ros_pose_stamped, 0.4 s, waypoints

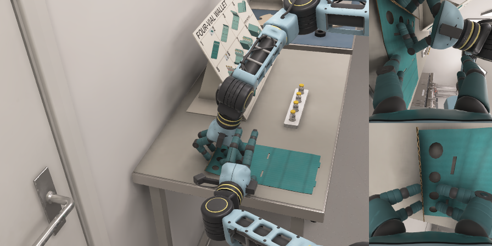R 538 -144 -1, 24 -6 -97, -94 25 -25, 21, tips 19 -21 108, 19 16 106, -19 16 106, -19 -21 108. L 463 -69 75, -25 -96 -8, -2 -8 100, 112, tips 19 66 131, 19 -65 132, -19 -65 131, -19 66 131. Base. Camera 470 761 765, 13 -81 -57, -99 -10 -8
right_pose: {position: {x: 0.5383, y: -0.1442, z: -0.0007}, orientation: {x: -0.605, y: 0.787, z: -0.097, w: 0.077}}
right_gripper: {position: 0.0210}
right_thumb: {thumb_x: 0.0186, thumb_y: -0.0209, thumb_z: 0.1075}
right_index: {index_x: 0.0186, index_y: 0.0162, index_z: 0.1058}
right_middle: {middle_x: -0.0186, middle_y: 0.0163, middle_z: 0.1060}
right_ring: {ring_x: -0.0186, ring_y: -0.0214, ring_z: 0.1081}
left_pose: {position: {x: 0.4631, y: -0.0685, z: 0.0749}, orientation: {x: 0.729, y: -0.093, z: -0.088, w: 0.672}}
left_gripper: {position: 0.1117}
left_thumb: {thumb_x: 0.0186, thumb_y: 0.0660, thumb_z: 0.1311}
left_index: {index_x: 0.0186, index_y: -0.0647, index_z: 0.1321}
left_middle: {middle_x: -0.0186, middle_y: -0.0650, middle_z: 0.1310}
left_ring: {ring_x: -0.0186, ring_y: 0.0661, ring_z: 0.1310}
base: {forward: 0.0000, left: 0.0000, turn_left: 0.000}

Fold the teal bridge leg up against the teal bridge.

right_pose: {position: {x: 0.5199, y: -0.1394, z: -0.0037}, orientation: {x: -0.610, y: 0.792, z: -0.026, w: 0.019}}
right_gripper: {position: 0.0240}
right_thumb: {thumb_x: 0.0186, thumb_y: -0.0211, thumb_z: 0.1085}
right_index: {index_x: 0.0186, index_y: 0.0183, index_z: 0.1083}
right_middle: {middle_x: -0.0186, middle_y: 0.0194, middle_z: 0.1085}
right_ring: {ring_x: -0.0186, ring_y: -0.0210, ring_z: 0.1078}
left_pose: {position: {x: 0.4632, y: -0.0688, z: 0.0664}, orientation: {x: 0.733, y: -0.094, z: -0.087, w: 0.668}}
left_thumb: {thumb_x: 0.0186, thumb_y: 0.0661, thumb_z: 0.1310}
left_index: {index_x: 0.0186, index_y: -0.0907, index_z: 0.1161}
left_middle: {middle_x: -0.0186, middle_y: -0.0892, middle_z: 0.1165}
base: {forward: 0.0002, left: 0.0007, turn_left: 0.000}
